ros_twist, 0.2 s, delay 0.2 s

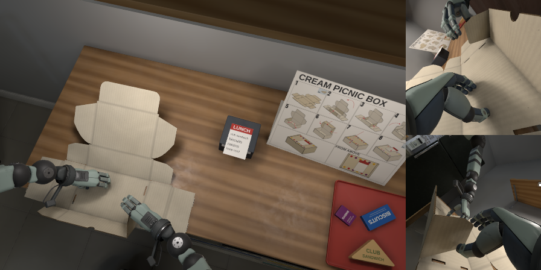R 489 -61 936, 24 63 -74, 27 69 67, 52, tips 13 7 104, 18 72 105, 3 72 105, -10 72 102. L 530 99 874, 1 0 -100, -39 92 0, 51, tips 13 -9 104, 17 -70 105, 4 -74 105, -11 -76 102. Base. Camera 406 -318 1952, 35 11 -93, 30 -95 0

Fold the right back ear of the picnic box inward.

right_twist: {linear: {x: 0.141, y: -0.108, z: -0.013}, angular: {x: 0.06, y: -0.16, z: 0.05}}
right_gripper: {position: 0.046}
right_thumb: {thumb_x: -0.001, thumb_y: 0.008, thumb_z: 0.000}
right_index: {index_x: 0.000, index_y: -0.009, index_z: 0.000}
right_middle: {middle_x: 0.000, middle_y: -0.008, middle_z: 0.000}
right_ring: {ring_x: 0.000, ring_y: 0.000, ring_z: 0.000}
left_twist: {linear: {x: 0.002, y: 0.001, z: -0.001}, angular: {x: 0.00, y: 0.00, z: 0.00}}
left_gripper: {position: 0.056}
left_thumb: {thumb_x: 0.000, thumb_y: 0.000, thumb_z: 0.000}
left_index: {index_x: 0.000, index_y: 0.000, index_z: 0.000}
left_middle: {middle_x: 0.000, middle_y: 0.000, middle_z: 0.000}
left_ring: {ring_x: 0.000, ring_y: 0.000, ring_z: 0.000}
cmd_vel: {linear: {x: 0.000, y: 0.000}, angular: {z: 0.00}}
